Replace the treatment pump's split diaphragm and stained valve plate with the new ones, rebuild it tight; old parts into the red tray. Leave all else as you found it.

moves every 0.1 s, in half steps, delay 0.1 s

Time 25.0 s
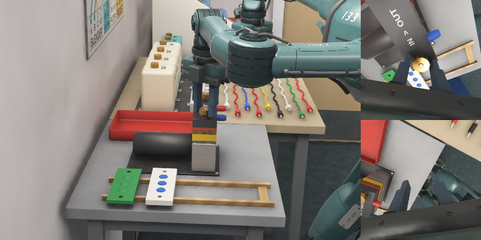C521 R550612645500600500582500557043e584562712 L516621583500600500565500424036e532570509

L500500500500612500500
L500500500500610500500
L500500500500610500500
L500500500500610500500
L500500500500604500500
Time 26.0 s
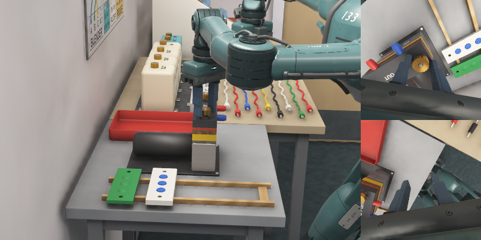C521 R550612645500600500582500557043e584562712 L516621583500600500426500433036e532571509

hold
hold
L500500500500492500500
L500500500500454500500e500494500
L500500500500412500500
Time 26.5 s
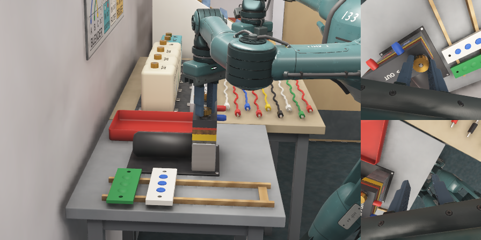C521 R550612645500600500582500557043e584562712 L516621583500600500427500431027e532571509

L500500500500392500500
L500500500500390500500
L500500500500390500500
L500500500500390500500e500490502
L500500500500388500500
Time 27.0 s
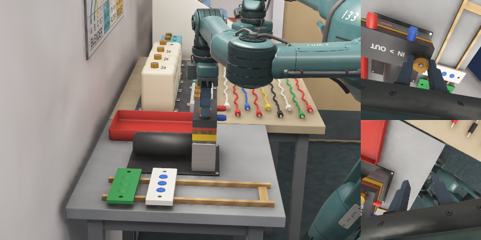C521 R550612645500600500582500557043e584562712 L516621583500600500513500401027e532570509

L500500500500388500500
L500500500500390500500
L500500500500390500500
L500500500500388500500
L500500500500388500500
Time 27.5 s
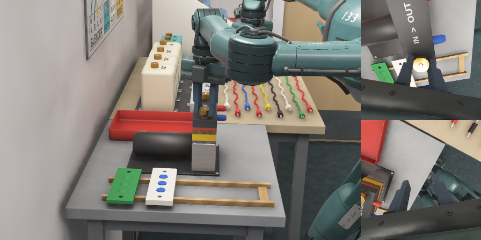C521 R550612645500600500582500557043e584562712 L517621583500600500592500461027e532569509

L500500500500390500500
L500500500500390500500
L498500500500388500500
L498500500500388500500
L498500500500390500500
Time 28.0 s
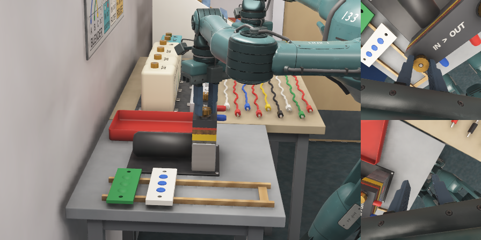C521 R550612645500600500582500557043e584562712 L517621583500600500580500560027e532568509

L498500500500390500500e502490496
L498500500500388502500
L498500500500388500500
L498500500500390500500
L498500500500390502500
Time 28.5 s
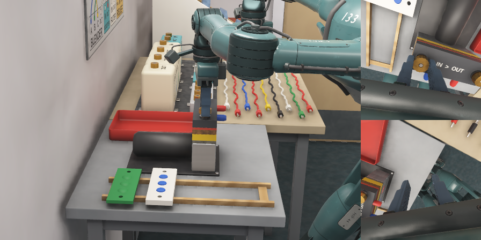C521 R550612645500600500582500557043e584563712 L517621583501600500488500599027e532567509

L498500500500388500500
L498500500500388500500
L498500500500390500500
L498500500500398500500
L498500500500436500500
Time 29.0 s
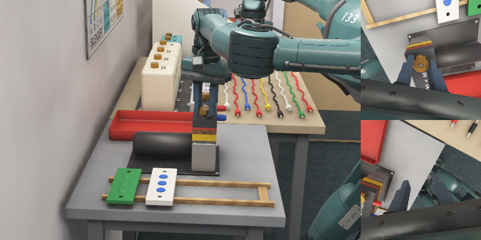C521 R550612645500600500582500557043e584563712 L517621583500600500408500539027e532566509

L498500500500476500500
hold
hold
L498500500500502500510
L498500500500510500509
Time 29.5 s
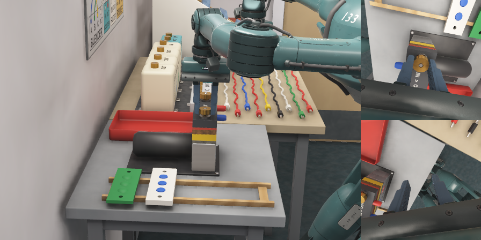C521 R550612645500600500582500557043e584563712 L517621583500600500401500511027e532565509

L500500500500548500500
L502500500500588500500
L502500500500606500500
L500500500500610502500
L500500500500610502500e500496500
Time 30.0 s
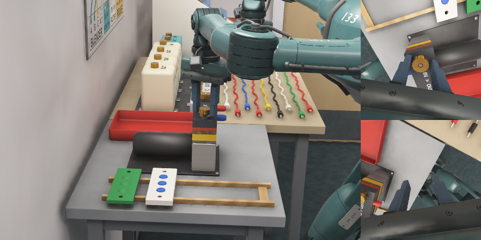C521 R550612645500600500582500557043e584563712 L516621583500600500421500562036e532566509

L500500500500610500500
L500500500500610500500
L500502500500610500500
L500500500500612500500
L500500500500612500500
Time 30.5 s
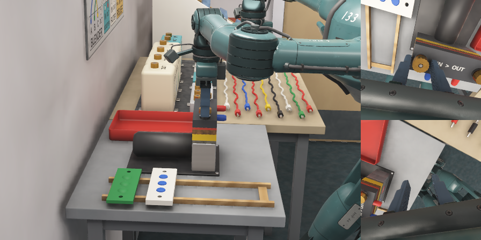C521 R550612645500600500582500557043e584562712 L516621583500600500513500599036e532567509

L500500500500610500500
L500500500500610500500
L500500500500610502500
L500500500500610502500
L500500500500610500500
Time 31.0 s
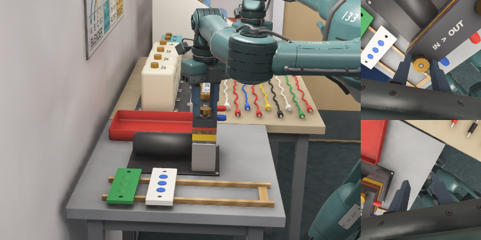C521 R550612645500600500582500557043e584562712 L516621583500600500592500538036e532568509

L500500500500610500500
L500500500500612500500
L500500500498612500500
L500500500498610500500
L500500500500610500500
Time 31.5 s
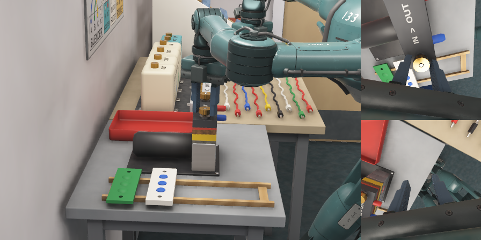C521 R550612645500600500582500557043e584562712 L516621583500600500579500439036e532570509

L500500500500610500500
L500500500500610500500
L500500500500612500500
L500500500500610500500
L500500500500610500500
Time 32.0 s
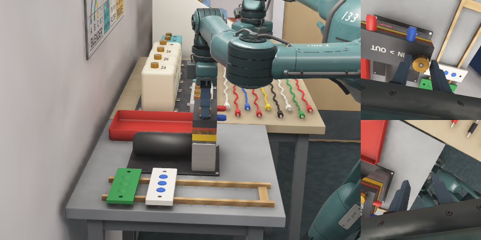C521 R550612645500600500582500557043e584562712 L516621583500600500487500401036e532570509

L500500500500604500500
L500500500500564500500
L500500500500522500500
hold
L500500500500500500464
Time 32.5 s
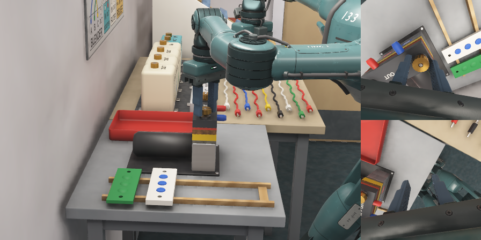C521 R550612645500600500582500557043e584562712 L516621583500600500426500433036e532571509

hold
hold
hold
L500500500500492500500
L500500500500454500500e500494500
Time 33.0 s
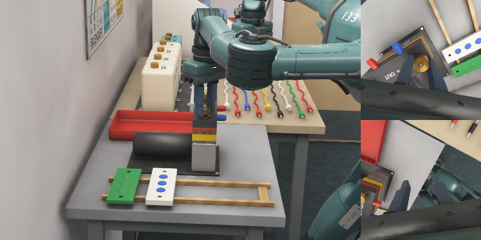C521 R550612645500600500582500557043e584562712 L516621583500600500426500433027e532571509

L500500500500412500500
L500500500500392500500
L500500500500390500500
L500500500500390500500
L500500500500390500500
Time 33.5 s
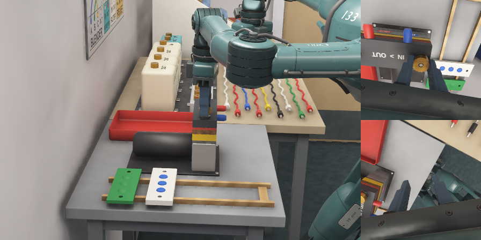C521 R550612645500600500582500557043e584562712 L516621583500600500493500400027e532570509

L500500500500390500500e500490502
L500500500500388500500
L500500500500388500500
L500500500502390500500
L500500500502390500500
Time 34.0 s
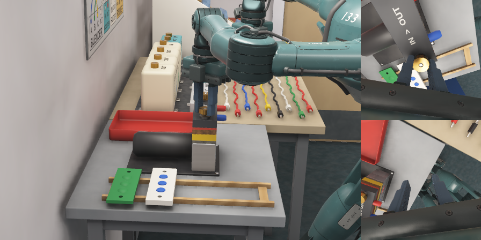C521 R550612645500600500582500557043e584563712 L516621583500600500583500444027e532569509

L500500500500390500500
L500500502500388500500
L500500502502388500500
L498500500502390500500
L498500500500390500500
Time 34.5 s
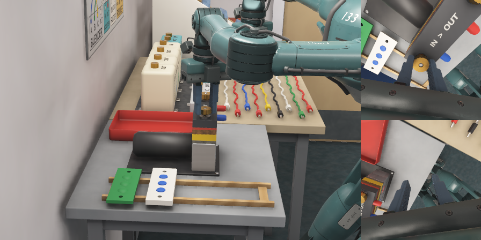C521 R550612645500600500582500557043e584563712 L517621583500600500590500543027e532568509

L498500500500388500500e500490502
L498500500502388500500
L498500500500390500500
L498500500500390500500
L498500500500388500500
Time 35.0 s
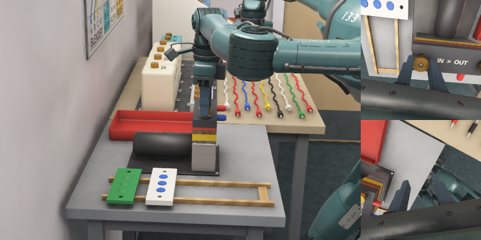C521 R550612645500600500582500557043e584562712 L517621583500600500509500600027e532567509

L498500500500388500500
L498500500500390500500
L498500500500390500500
L498500500500390502500
L498500498500396500500e502490496
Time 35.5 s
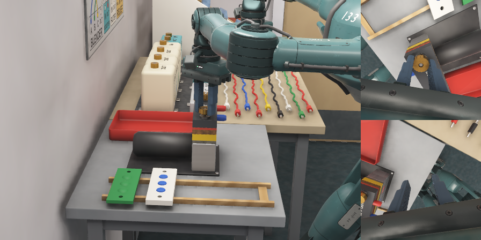C521 R550612645500600500582500557043e584562712 L517621583500600500418500558027e532566509

L498500498500434500500
hold
hold
hold
L498500498500500500510
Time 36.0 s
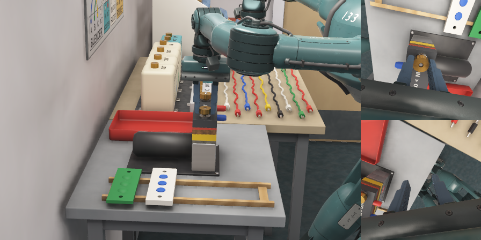C521 R550612645500600500582500557043e584562712 L517621583500600500401500512027e532565509

L498500498500510500509
L498500498500548502500
L502500500500588502500
L502500502500606500500
L500500500500610500500
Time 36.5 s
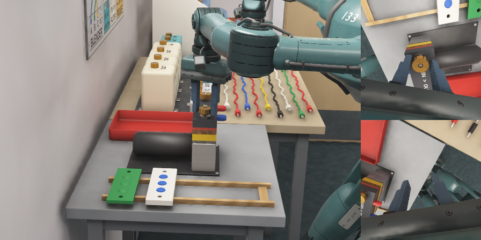C521 R550612645500600500582500557043e584562712 L516620583500600500415500553036e532565509

L500500500500610500500
L500500500500610500500
L500500500500610500500
L500500500500610500500
L500502500500610500500
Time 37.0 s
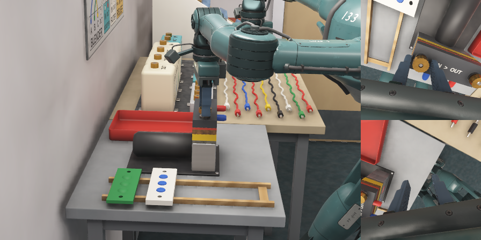C521 R550612645500600500582500557043e584562712 L516620583500600500503500600036e532567509

L500502500500612502500
L500500500500612502500
L500498500500610500500
L500500500500610500500
L500500500500610500500
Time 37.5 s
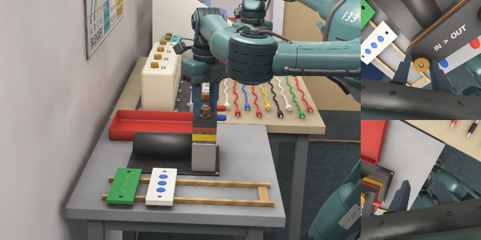C521 R550612645500600500582500557043e584562712 L516620583500600500588500548036e532569509

L500500500500610500500
L500500500500610500500e500498500
L500500500500612500500
L500500500500612500500
L500502500500610500500
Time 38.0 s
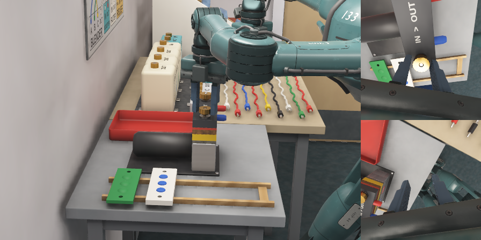C521 R550612645500600500582500557043e584562712 L516620583500600500585500448036e532569509

L500500500500610502500
L500500500500610502500
L500500500500610500500
L500500500498610500500
L500500500500610500500
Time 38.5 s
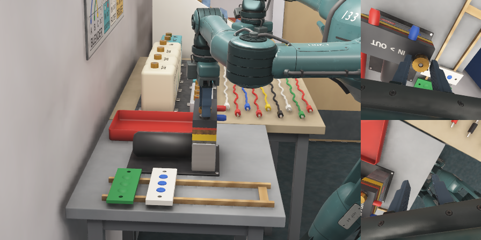C521 R550612645500600500582500557043e584562712 L516621583500600500498500400036e532570509

L500500502500612500500
L500500500500604500500
L500500500500564500500
L500500500500522500500
hold
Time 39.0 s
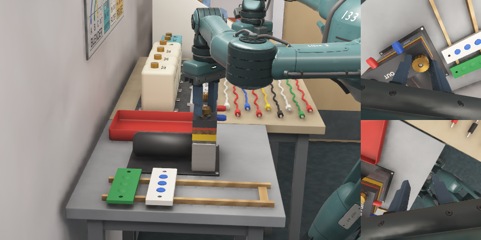C521 R550612645500600500582500557043e584562712 L516621583500600500426500432036e532571509

L500500500500500500464
hold
hold
hold
L500500500500492500500
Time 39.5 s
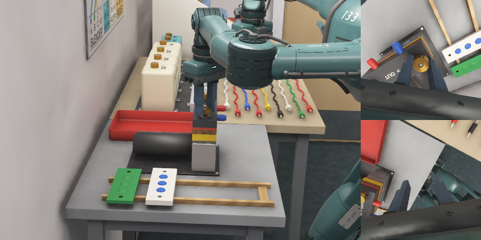C521 R550612645500600500582500557043e584562712 L516621583500600500426500433027e532571509

L500500500500456500500
L500500500500416500500
L500500500500398500500
L500500500500394500500e500488502
L500500500500394500500
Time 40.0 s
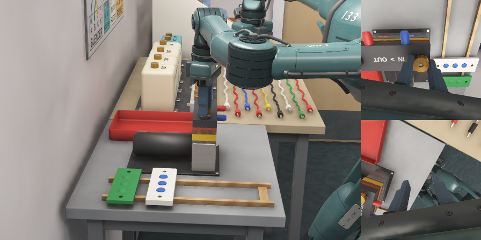C521 R550612645500600500582500557043e584562712 L516621583500600500479500402027e532571509

L500500500500394500500
L500500500500394500500
L500500500500394500500
L500500500500394500500
L500500500500394500500
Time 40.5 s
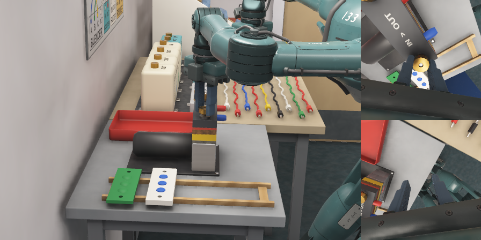C521 R550612645500600500582500557043e584562712 L516620583500600500571500430027e532569509

L500500500500392500500
L500500500502392500500
L500500502502394500500
L500500502500394500500
L498500502500394500500
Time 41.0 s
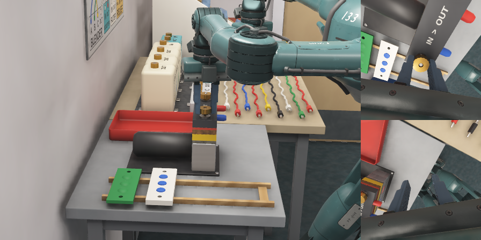C521 R550612645500600500582500557043e584562712 L517620583500600500597500523027e532569509

L498500500500394500500
L498500500500394500500e502490496
L498500500500394500500
L498500500500394500500
L498500500500394500500
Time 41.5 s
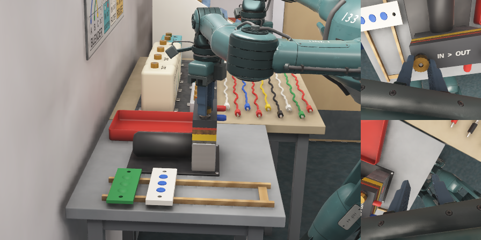C521 R550612645500600500582500557043e584563712 L517620583500600500534500594027e532567509

L498498500500394500500
L498498500500392502500
L498500500500392502500
L498500500500394500500
L498500500500394500500
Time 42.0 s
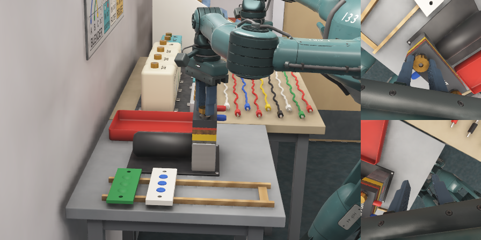C521 R550612645500600500582500557043e584563712 L517620583500600500438500579027e532566509

L498498500500402500500
L500494500500440500500
L500492498500478500500
hold
hold
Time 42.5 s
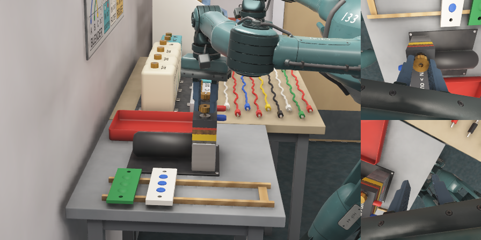C521 R550612645500600500582500557043e584563712 L517619583500600500406500533027e532565509

hold
L500480500
L502460500500502500500
L512458497500512500500
R498500498 L528470493500524500500
R485498487 L541494488500532500500
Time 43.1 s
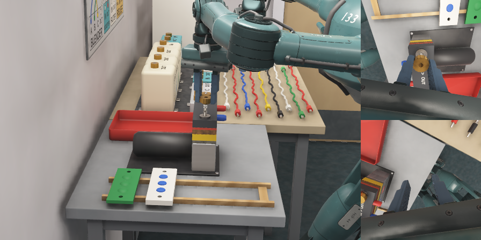C521 R550612645500600500582500557043e584563712 L518613583500600500407500536027e533562509

R471498471e459482480 L551516485500534500500
R449498450 L553532483500536500500
R433498435500502500500 L551538483500536500500
R426498428 L547542486500534498500
R424500426 L545544488500534498500
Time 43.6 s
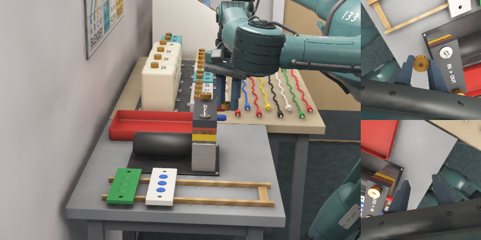C521 R539611635500600500583500556043e570559704 L531617579499600500423500564027e534564503

R424504426 L545546488500536500500
R429506431 L543546488500536500500
R445512449 L541548486500536500500
R464516468 L537550488500536500500
R483512485 L536552490500534500500
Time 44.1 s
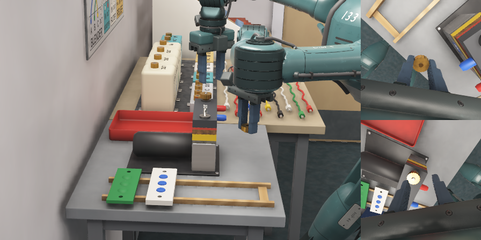C521 R520613617501600500583499556043e552558685 L542630575500600500449500586027e535571500

L532556492500534500500
L524558493500534500500e500522500
Re504492504 L518558495500530500500
L508550498500518500500
L502542498
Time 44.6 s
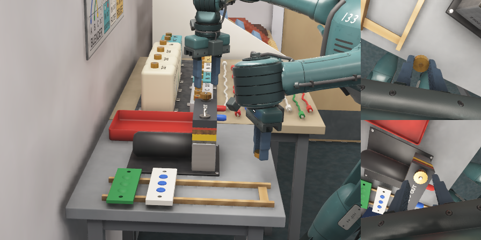C521 R518614615500600500583500556043e550558683 L550646573500600500479500598027e535578500

L500524500
L500506500
L500500500500500500500
hold
R500502500 L500502500
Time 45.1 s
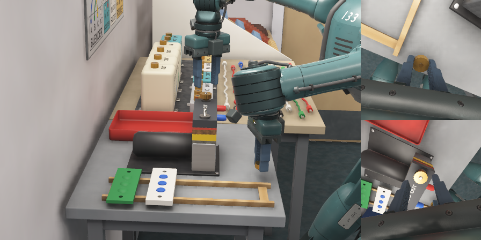C521 R518614615500600500583500556043e550558683 L550652573500600500481500598027e535581501

R500518498 L500516500
R500536498 L500530500
R500538498 L500532500
R500530500 L500524500
R502518500 L500512500
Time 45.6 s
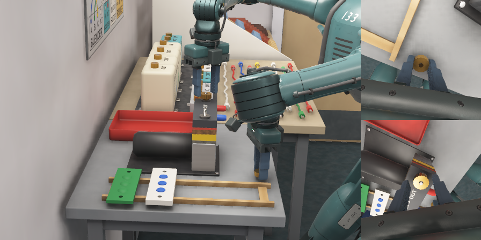C521 R518621615500600500583500556043e550560683 L550657573500600500481500598027e535584501

L500504500
hold
R500500500500500500460
R500500500500500500460
R498500500500500500464
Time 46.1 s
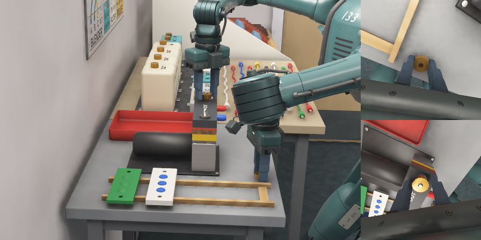C521 R518622615500600500583500556032e549561683 L550658573500600500481500598027e535585501

hold
hold
hold
R500500502500458500500 L500502500500500500515
R500500502500414500500
R500500502500398500500
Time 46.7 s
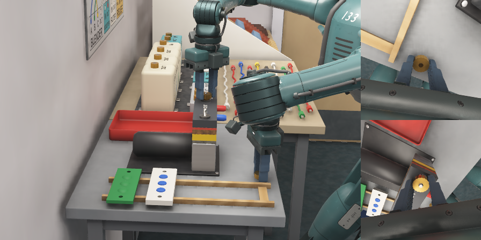C521 R518622614500600500575500566029e549562683 L550658573500600500481500598032e535585501

R500500502500396500500 L500496500
R500500502500396500500 L500480500
R500500502500396500500e500500500 L500462500
R500500502500396500500 L500446500500504500500
R500500502500398500500 L500440500500512500497
